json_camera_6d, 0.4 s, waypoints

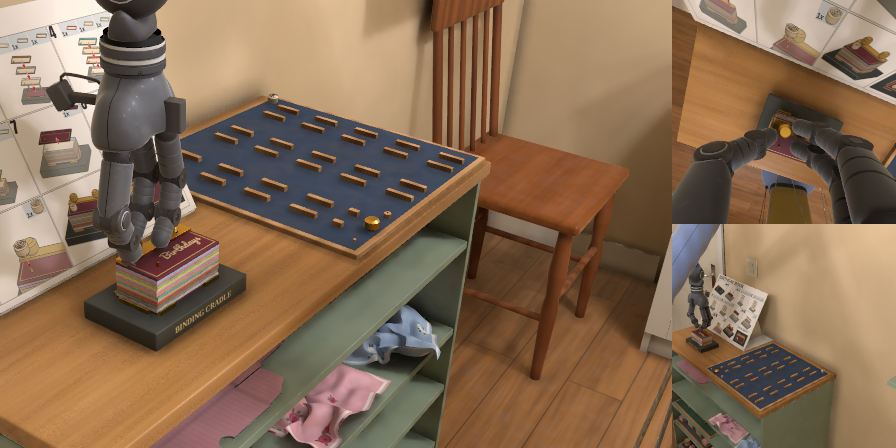R -201 12 922, -7 89 46, 24 -43 87, 17, tips 0 -20 176, 15 20 178, -15 19 178. Camera 1346, 7 -88 -46
{"arm": {"position": [-0.201, 0.012, 0.922], "rotation": [-0.968, -0.174, 0.183, 0.242, -0.431, 0.869], "gripper": 0.017, "thumb": [0.000, -0.020, 0.176], "index": [0.015, 0.020, 0.178], "middle": [-0.015, 0.019, 0.178]}}

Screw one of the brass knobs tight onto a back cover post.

{"arm": {"position": [-0.201, 0.013, 0.921], "rotation": [-0.876, -0.276, 0.396, 0.477, -0.371, 0.796], "gripper": 0.012, "thumb": [0.000, -0.017, 0.177], "index": [0.015, 0.019, 0.178], "middle": [-0.015, 0.015, 0.178]}}
